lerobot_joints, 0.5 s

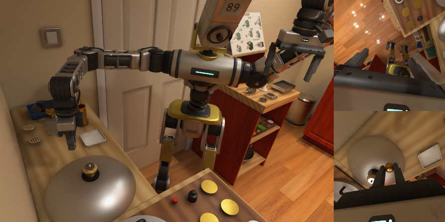R joints 96 62 -92 80 -88 94 -96, 486 -408 139, 0 0 -100, -91 -41 0, 24. L joints -15 141 52 92 143 -107 42, 335 226 431, 0 0 -100, 0 -100 0, 110. Torso joints 416. Base. Camera 1012 -55 656, -84 -8 -53, -16 98 10
{"right_j1.pos": 96.1, "right_j2.pos": 62.0, "right_j3.pos": -91.8, "right_j4.pos": 79.5, "right_j5.pos": -87.7, "right_j6.pos": 94.1, "right_j7.pos": -96.5, "right_grip.pos": 22, "left_j1.pos": -15.2, "left_j2.pos": 141.0, "left_j3.pos": 52.4, "left_j4.pos": 92.1, "left_j5.pos": 142.7, "left_j6.pos": -107.1, "left_j7.pos": 41.9, "left_grip.pos": 100, "t1.pos": 416.2, "forward.pos": 0.0, "left.pos": 0.0, "turn_left.pos": 0.0}

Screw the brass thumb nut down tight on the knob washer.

{"right_j1.pos": 96.8, "right_j2.pos": 47.5, "right_j3.pos": -92.1, "right_j4.pos": 71.7, "right_j5.pos": -86.5, "right_j6.pos": 94.1, "right_j7.pos": -139.4, "right_grip.pos": 0, "left_j1.pos": -15.1, "left_j2.pos": 141.0, "left_j3.pos": 52.5, "left_j4.pos": 91.9, "left_j5.pos": 142.8, "left_j6.pos": -107.2, "left_j7.pos": 41.9, "left_grip.pos": 100, "t1.pos": 415.2, "forward.pos": -0.2, "left.pos": 0.0, "turn_left.pos": 0.0}
